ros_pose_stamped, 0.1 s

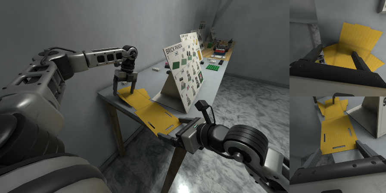R 373 126 18, 21 79 -58, 97 -25 0, 110. L 419 443 29, -26 7 -96, 93 -25 -27, 94. Base. Head 38 36. Camera 108 53 345, 64 50 -58, 61 -79 0
right_pose: {position: {x: 0.3730, y: 0.1262, z: 0.0179}, orientation: {x: -0.703, y: -0.543, z: -0.363, w: 0.280}}
right_gripper: {position: 0.1100}
left_pose: {position: {x: 0.4192, y: 0.4433, z: 0.0291}, orientation: {x: -0.786, y: -0.602, z: 0.084, w: 0.109}}
left_gripper: {position: 0.0941}
base: {forward: 0.0000, left: 0.0000, turn_left: 0.000}
head: {pan: 0.661, tilt: 0.620}

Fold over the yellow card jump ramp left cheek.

right_pose: {position: {x: 0.3738, y: 0.1263, z: 0.0141}, orientation: {x: -0.705, y: -0.545, z: -0.359, w: 0.277}}
left_pose: {position: {x: 0.4219, y: 0.4432, z: 0.0243}, orientation: {x: -0.780, y: -0.600, z: 0.108, w: 0.141}}
left_gripper: {position: 0.0909}
base: {forward: -0.0001, left: 0.0000, turn_left: 0.000}
